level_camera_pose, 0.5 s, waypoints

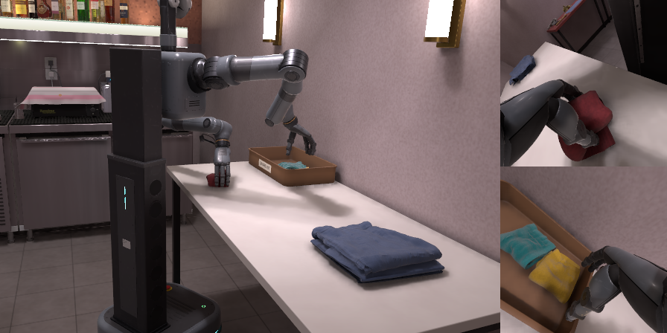R 230 422 1926, -1 100 -1, 91 1 41, 86, tips 16 -4 124, 28 98 125, 6 97 125, -17 97 121. L -112 539 1846, -1 100 7, -14 -7 99, 69, tips 17 -7 125, 27 -90 126, 6 -95 124, -17 -92 121. Base. Camera 1367, 1 25 97, 100 -4 0
R557605732499600499591501541086t500500500i500500500m500500500r500500500 L472635712499600507486493599069t500500500i500500500m500500500r500500500 B500500500

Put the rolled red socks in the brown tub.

L472635712499600507486493599054t500492499i500508499m500508500r500508500
